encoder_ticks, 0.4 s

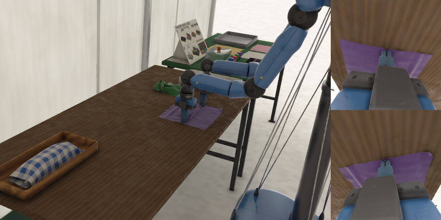R joints -19 18 74 0 -92 112, 521 -63 814, 0 1 -100, -100 6 0, 2. L joints -3 16 76 0 -93 90, 536 191 814, 0 0 -100, 100 -5 0, 2. Torso joints 732. Base. Camera -20 1900 1632, 33 -86 -40, -92 -39 7
1833,2255,2887,2052,1002,3325,2,2012,2234,2918,2046,992,3075,2,732,0,0,2048

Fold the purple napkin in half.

1833,2256,2878,2052,1011,3324,0,2012,2233,2911,2046,1000,3075,0,769,0,0,2048
